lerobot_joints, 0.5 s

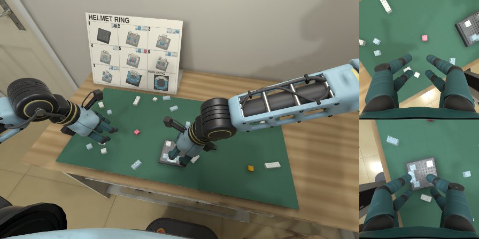R joints 111 18 -119 120 86 -41 115, 351 55 884, 9 37 -93, 98 -22 0, 28, tips 19 -22 131, 19 22 131, -19 32 135, -19 -22 131. L joints -42 71 38 141 -105 75 -84, 367 296 909, 32 -20 -93, -53 -85 1, 27, tips 19 22 131, 19 -21 131, -19 -21 131, -19 21 131. Torso joints 662. Base. Head 10 53. Camera 126 15 1353, 59 10 -80, 17 -98 0
{"right_j1.pos": 110.7, "right_j2.pos": 18.1, "right_j3.pos": -119.2, "right_j4.pos": 120.3, "right_j5.pos": 86.3, "right_j6.pos": -40.6, "right_j7.pos": 114.8, "right_grip.pos": 25, "right_thumb_x.pos": 18.6, "right_thumb_y.pos": -22.2, "right_thumb_z.pos": 131.0, "right_index_x.pos": 18.6, "right_index_y.pos": 21.8, "right_index_z.pos": 131.1, "right_middle_x.pos": -18.6, "right_middle_y.pos": 32.4, "right_middle_z.pos": 134.6, "right_ring_x.pos": -18.6, "right_ring_y.pos": -21.9, "right_ring_z.pos": 131.1, "left_j1.pos": -42.0, "left_j2.pos": 71.1, "left_j3.pos": 38.3, "left_j4.pos": 140.7, "left_j5.pos": -105.0, "left_j6.pos": 75.4, "left_j7.pos": -84.2, "left_grip.pos": 24, "left_thumb_x.pos": 18.6, "left_thumb_y.pos": 21.8, "left_thumb_z.pos": 130.9, "left_index_x.pos": 18.6, "left_index_y.pos": -21.4, "left_index_z.pos": 131.3, "left_middle_x.pos": -18.6, "left_middle_y.pos": -21.4, "left_middle_z.pos": 131.3, "left_ring_x.pos": -18.6, "left_ring_y.pos": 21.4, "left_ring_z.pos": 131.2, "t1.pos": 662.0, "forward.pos": 0.0, "left.pos": 0.0, "turn_left.pos": 0.0, "pan.pos": 10.0, "tilt.pos": 53.4}

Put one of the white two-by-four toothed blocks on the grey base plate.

{"right_j1.pos": 115.4, "right_j2.pos": 36.1, "right_j3.pos": -127.1, "right_j4.pos": 119.7, "right_j5.pos": 82.1, "right_j6.pos": -44.2, "right_j7.pos": 131.7, "right_grip.pos": 25, "right_thumb_x.pos": 18.6, "right_thumb_y.pos": -22.5, "right_thumb_z.pos": 131.1, "right_index_x.pos": 18.6, "right_index_y.pos": 21.7, "right_index_z.pos": 131.1, "right_middle_x.pos": -18.6, "right_middle_y.pos": 22.4, "right_middle_z.pos": 131.3, "right_ring_x.pos": -18.6, "right_ring_y.pos": -22.2, "right_ring_z.pos": 131.0, "left_j1.pos": -42.1, "left_j2.pos": 71.0, "left_j3.pos": 38.2, "left_j4.pos": 140.6, "left_j5.pos": -105.2, "left_j6.pos": 75.3, "left_j7.pos": -84.3, "left_grip.pos": 24, "left_thumb_x.pos": 18.6, "left_thumb_y.pos": 21.6, "left_thumb_z.pos": 131.3, "left_index_x.pos": 18.6, "left_index_y.pos": -21.8, "left_index_z.pos": 131.3, "left_middle_x.pos": -18.6, "left_middle_y.pos": -21.8, "left_middle_z.pos": 131.3, "left_ring_x.pos": -18.6, "left_ring_y.pos": 21.8, "left_ring_z.pos": 131.3, "t1.pos": 662.5, "forward.pos": -0.2, "left.pos": -0.3, "turn_left.pos": 0.0, "pan.pos": 10.1, "tilt.pos": 53.4}
